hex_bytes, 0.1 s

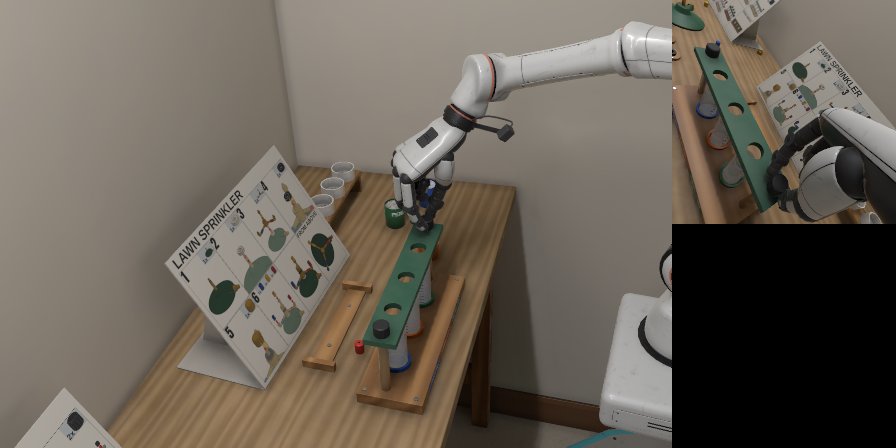R 94 866 1251, 0 100 1, -96 0 -28, 0, tips 5 52 176, 39 80 178, 10 64 99, -14 59 89, -31 58 80. Base. Camera 1046, -5 57 82, 100 9 0

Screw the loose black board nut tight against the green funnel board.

800800800800800800FEE8197D480380981D804800800800800800800800800800800800800
